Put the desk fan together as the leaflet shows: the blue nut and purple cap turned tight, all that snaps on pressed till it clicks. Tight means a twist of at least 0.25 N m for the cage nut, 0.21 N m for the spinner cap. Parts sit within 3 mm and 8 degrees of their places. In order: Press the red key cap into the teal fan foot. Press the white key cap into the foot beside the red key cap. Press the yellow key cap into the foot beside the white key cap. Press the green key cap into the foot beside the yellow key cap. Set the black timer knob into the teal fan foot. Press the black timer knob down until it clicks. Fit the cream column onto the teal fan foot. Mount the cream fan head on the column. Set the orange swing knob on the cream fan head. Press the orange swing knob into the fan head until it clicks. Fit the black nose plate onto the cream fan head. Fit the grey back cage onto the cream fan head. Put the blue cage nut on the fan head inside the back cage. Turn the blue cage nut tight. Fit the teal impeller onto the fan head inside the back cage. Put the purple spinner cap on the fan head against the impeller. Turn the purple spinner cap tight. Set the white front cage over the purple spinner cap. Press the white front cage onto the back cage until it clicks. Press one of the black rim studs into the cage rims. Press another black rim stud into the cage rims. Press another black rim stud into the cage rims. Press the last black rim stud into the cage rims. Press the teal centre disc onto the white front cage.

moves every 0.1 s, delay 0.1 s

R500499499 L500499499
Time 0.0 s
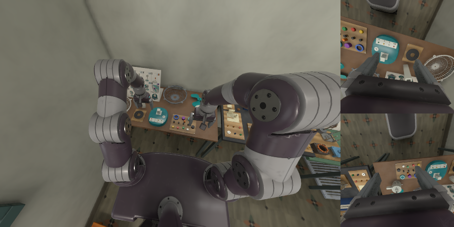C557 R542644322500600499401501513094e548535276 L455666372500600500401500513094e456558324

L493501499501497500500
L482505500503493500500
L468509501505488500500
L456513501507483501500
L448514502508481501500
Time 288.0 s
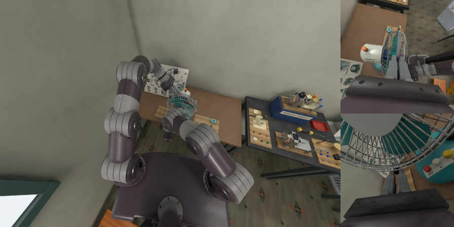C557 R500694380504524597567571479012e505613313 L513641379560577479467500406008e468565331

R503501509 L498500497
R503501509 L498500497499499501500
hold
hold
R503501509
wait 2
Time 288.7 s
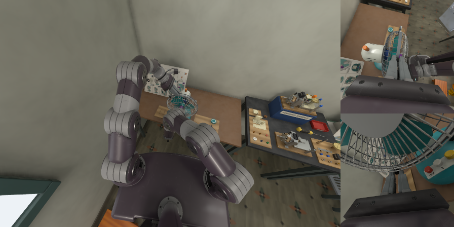C557 R500694382504524597568571480012e506613314 L513641380560578481469501405008e468565331

R502500504 L499499497498502501500
R501500499 L498499498
R500500496
R500500493 L499499498500501500500
hold
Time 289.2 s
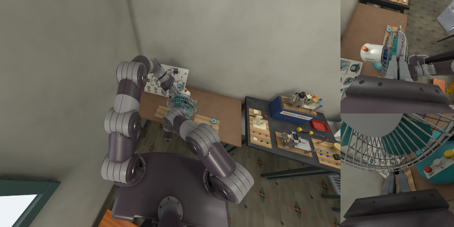C557 R500694380504524597567571479012e505613313 L513641379560577479468499405008e468565331

R499500495
hold
hold
R499500495499500500512
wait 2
R499499499
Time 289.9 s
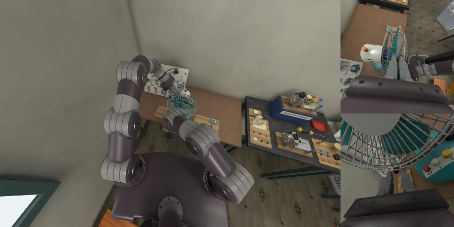C557 R500694379505525597567571479024e504613312 L513641379560577479467499406008e468565330

R499498496
R499496490 L500499499
R499496486
R500496487
R501497492 L500499499
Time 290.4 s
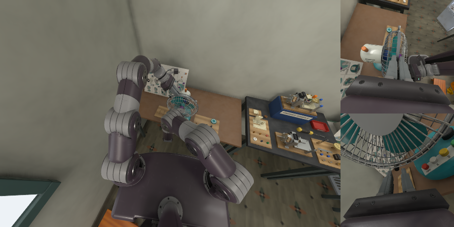C557 R499693376504525597567571479024e503611311 L514641379560577479467499406008e468565331

hold
R500499499
hold
hold
L500499499500500500518
hold
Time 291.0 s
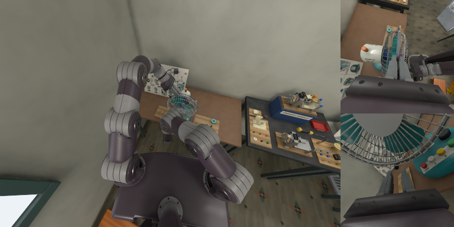C557 R500693374505525597567571479024e503611310 L514641379560577479467499406011e468565331

hold
hold
hold
Re503502498
Re504502495
R502499494499498500500 L498495500
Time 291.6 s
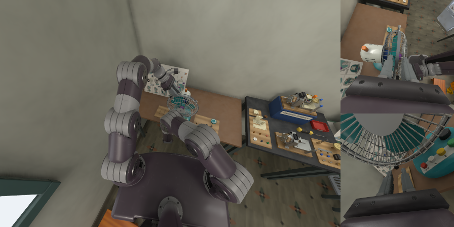C557 R500692374505525597567571479024e503611309 L514641379560577479467499406026e468565331

R504498484497494499500 L492487502
R510497473494489499500 L496481500501500502500
R518496462489485500500 L515480494502499505500
R527493459485484503500 L534484488502498508500
R536489465482487508500 L545489486502498509500
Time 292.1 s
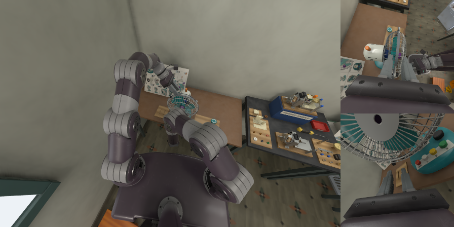C557 R504691363491534594571568482024e509603308 L514634379557579480468499405026e469561328

R541486476479494510500 L544497487503498508500
R541484487477501507500 L535507489503497505500
R540483494475506502500 L523513492502497503500
R539481496475509497500 L512512495
R540480496475510494500 L505508497
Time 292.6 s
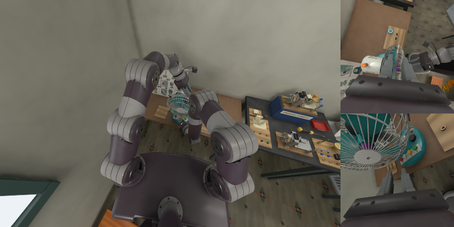C557 R522684352479564574564566461024e532579313 L532635374548586486472500404026e479559322

R542479495475510494500
R543483495475510495500
R544492496475510495500 L500500499
R541502498476510496500
R533511501480508497500e517509507 Le500500501
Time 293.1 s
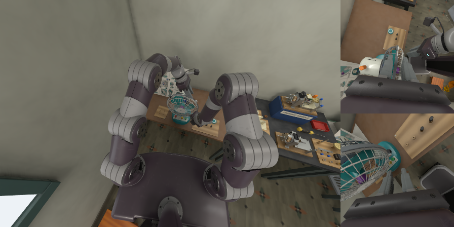C557 R544676350496591542559536428024e547558307 L534637373548586486473500404026e481560323

R529517503483507497500e514517514
R530523505486507495500e512524520 Le500499501
R534532509490508491500
R534541513495507487500
R532545516500507486500
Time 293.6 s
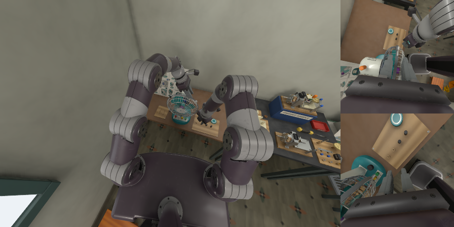C557 R560688352507599514550509414024e554568315 L534638373548586486473500404026e481559323

R528544516503506486500
R522540514504505488500
R516533511503503491500
R510523507
R506513504502501498500
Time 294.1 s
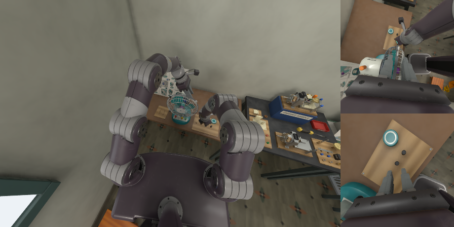C557 R574710359529595513542500409024e554594319 L534637373548586486473500404026e481559323

R502505502
R500501500501500499500
hold
hold
hold
